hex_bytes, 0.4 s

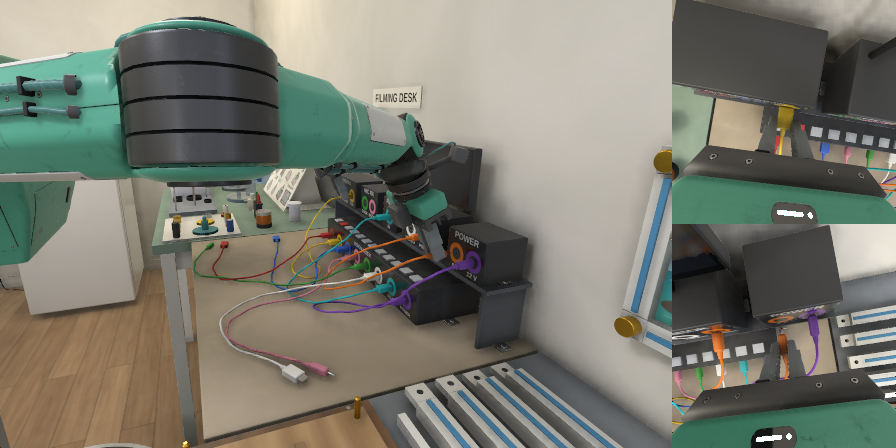R 172 243 637, 40 90 15, 35 0 -94, 12. L 20 247 1090, 37 92 14, 35 0 -94, 20. Camera 400, 0 29 96, 100 -1 0

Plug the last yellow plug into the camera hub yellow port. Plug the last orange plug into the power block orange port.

81480E81F7FF800802FFF79B81D7FA805780822FFF
